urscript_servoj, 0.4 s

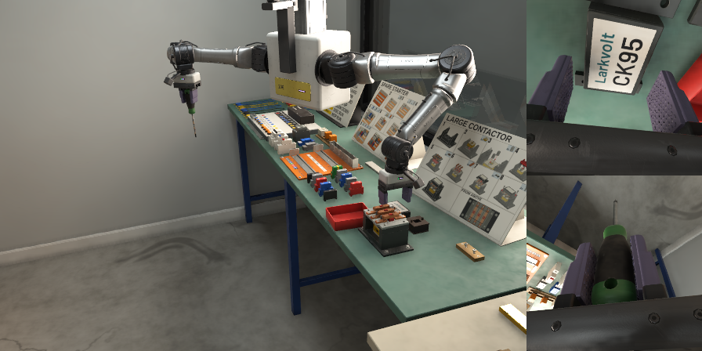R joints 97 56 -85 124 99 -97 -141, 419 -240 315, 0 0 -100, 49 -87 0, 31. L joints 70 114 -115 124 70 -50 82, 156 554 54, 0 0 -100, 92 -39 0, 72. Torso joints 395. Base. Camera 1296 1376 763, -55 -73 -40, -78 62 -7
servoj([1.6976, 0.9846, -1.4868, 2.1666, 1.7326, -1.6878, -2.4537]) # right
rq_move(170) # right
servoj([1.2267, 1.9960, -2.0131, 2.1614, 1.2167, -0.8748, 1.4303]) # left
rq_move(59) # left
set_torso([0.395])
set_base([0.000, 0.000, 0.0000])

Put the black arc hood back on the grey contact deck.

rq_move(255) # right
servoj([1.2347, 1.9322, -2.0831, 2.0872, 1.1977, -0.8054, 1.4423]) # left
